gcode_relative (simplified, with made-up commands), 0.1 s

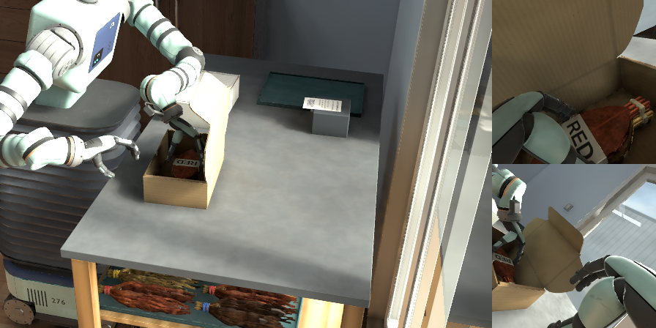R 371 -504 177, 44 37 -82, 62 54 57, 55, tips 12 5 105, 18 73 105, 3 73 105. L 448 -249 52, 2 -42 -91, -100 -5 0, 81, tips 12 8 104, 18 -86 105, 3 -86 106. Base. Camera 870 -1749 982, -15 84 -51, 98 20 4

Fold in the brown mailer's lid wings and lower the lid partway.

T2 G91 G1 X-1.8 Y6.5 Z16.8
